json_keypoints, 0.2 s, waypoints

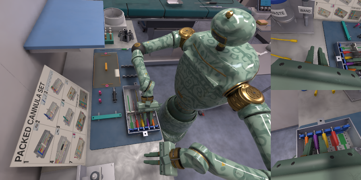R 482 130 41, 15 69 -70, 98 -21 0, 20. L 577 299 124, 63 -30 -71, -44 -90 -1, 14. Base. Camera 698 327 727, -27 -51 -82, -93 36 9
{"right": {"points": [464.3, 47.0, 125.3, 463.1, 134.4, 40.7, 501.8, 126.0, 40.8]}, "left": {"points": [500.8, 335.4, 209.7, 569.0, 283.8, 123.8, 584.0, 314.2, 124.2]}, "base": [0.0, 0.0, 0.000]}

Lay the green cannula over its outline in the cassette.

{"right": {"points": [463.6, 41.9, 146.7, 462.4, 129.3, 62.2, 501.1, 121.0, 62.2]}, "left": {"points": [500.8, 335.3, 209.8, 569.0, 283.8, 123.9, 584.0, 314.1, 124.3]}}
